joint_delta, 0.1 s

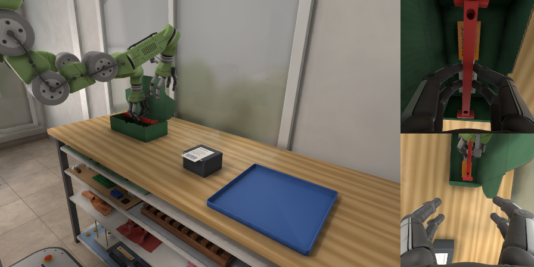R joints 11 26 70 20 75 -139 44, 643 -219 269, 16 32 -93, 98 8 20, 96, tips 18 -56 147, 18 56 147, -18 56 147, -18 -56 147. L joints -18 56 13 20 32 -105 51, 678 7 86, 4 1 -100, -100 1 -4, 13, tips 19 15 146, 18 -14 146, -18 -14 146, -18 15 146. Torso joints 736. Base. Camera -180 -1052 508, 75 56 -36, 61 -79 3

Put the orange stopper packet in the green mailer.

R500548488473487533563501t500499500i500501500m500500500r500499500 L501547411486464580464487t500492497i500511495m500513495r500488496 B500500500
